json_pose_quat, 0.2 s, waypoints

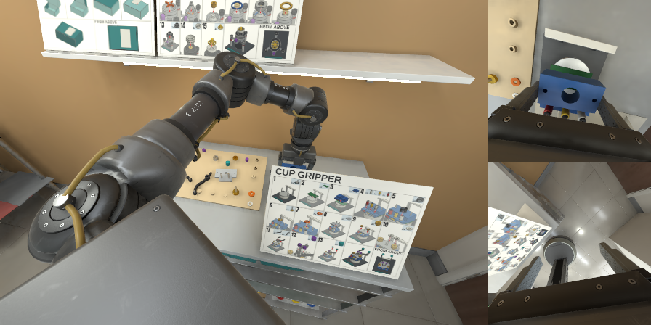R 529 -288 376, 0 0 -100, 0 -100 0, 110. L 596 251 118, 0 0 -100, 56 -83 0, 100. Base. Head 44 44. Camera 111 57 638, 52 49 -70, 69 -73 0
{"right": {"position": [0.529, -0.288, 0.376], "rotation": [0.000, 1.000, 0.000, -0.001], "gripper": 0.110}, "left": {"position": [0.596, 0.251, 0.118], "rotation": [0.000, -0.956, -0.293, -0.001], "gripper": 0.100}, "base": [0.000, 0.000, 0.000], "head": [0.759, 0.769]}

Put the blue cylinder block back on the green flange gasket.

{"right": {"position": [0.528, -0.289, 0.376]}, "left": {"position": [0.595, 0.250, 0.113], "gripper": 0.090}}
